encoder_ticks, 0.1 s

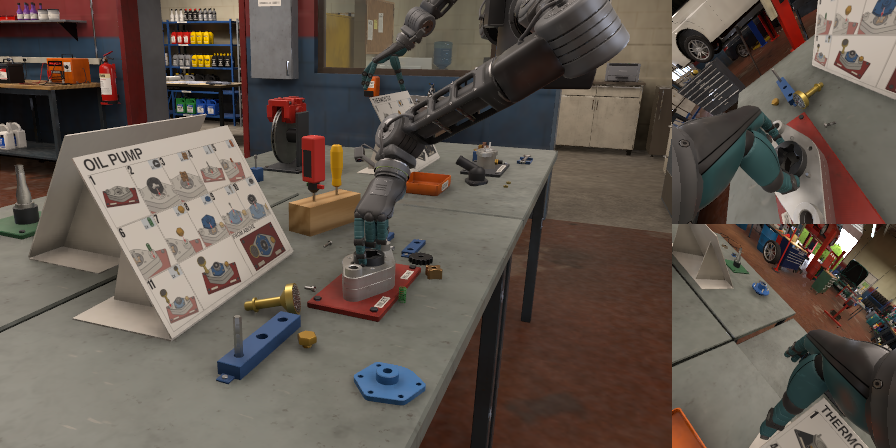R joints 14 146 -41 142 84 -8 46, 355 -418 309, 0 0 -100, 100 0 0, 96, tips 15 -12 123, 21 106 124, 4 106 125, -13 107 122. L joints 34 84 -72 120 29 -80 125, 376 479 70, 1 1 -100, -34 -94 -1, 33, tips 15 -13 124, 15 -79 125, 6 -45 62, -10 -43 56. Torso joints 441. Base. Camera 363 1449 417, 7 -95 -29, -100 -8 1
2210,3714,1586,3660,3000,1960,2572,96,15,-12,123,21,106,124,4,106,125,-13,107,122,2431,3000,1232,3416,2376,1143,3468,33,15,-13,124,15,-79,125,6,-45,62,-10,-43,56,441,0,0,2048

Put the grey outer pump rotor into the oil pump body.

2210,3714,1586,3660,3000,1960,2572,96,15,-12,123,21,106,124,4,106,125,-13,107,122,2431,3000,1232,3416,2376,1143,3469,35,15,-11,124,15,-81,125,6,-45,62,-10,-43,56,441,0,0,2048
